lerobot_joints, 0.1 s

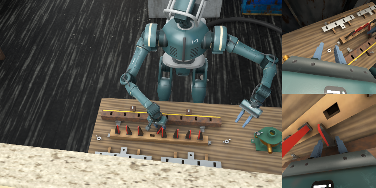R joints 59 23 -59 75 -111 94 59, 521 -112 35, -8 18 -98, -28 -95 -15, 43. L joints 54 69 -44 95 -85 60 -23, 556 337 206, 54 -46 -70, -65 -76 0, 35. Torso joints 376. Base. Camera 1478 8 1589, -61 -14 -78, -14 99 -7
{"right_j1.pos": 59.0, "right_j2.pos": 23.4, "right_j3.pos": -59.3, "right_j4.pos": 75.5, "right_j5.pos": -111.2, "right_j6.pos": 94.3, "right_j7.pos": 58.9, "right_grip.pos": 39, "left_j1.pos": 54.3, "left_j2.pos": 68.7, "left_j3.pos": -44.1, "left_j4.pos": 94.8, "left_j5.pos": -84.9, "left_j6.pos": 60.4, "left_j7.pos": -23.2, "left_grip.pos": 32, "t1.pos": 375.7, "forward.pos": 0.0, "left.pos": 0.0, "turn_left.pos": 0.0}

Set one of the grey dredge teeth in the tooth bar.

{"right_j1.pos": 58.5, "right_j2.pos": 23.3, "right_j3.pos": -59.6, "right_j4.pos": 74.7, "right_j5.pos": -111.6, "right_j6.pos": 93.3, "right_j7.pos": 58.3, "right_grip.pos": 39, "left_j1.pos": 54.3, "left_j2.pos": 68.7, "left_j3.pos": -44.1, "left_j4.pos": 94.8, "left_j5.pos": -84.9, "left_j6.pos": 60.4, "left_j7.pos": -23.2, "left_grip.pos": 32, "t1.pos": 375.7, "forward.pos": 0.0, "left.pos": -0.3, "turn_left.pos": 0.0}
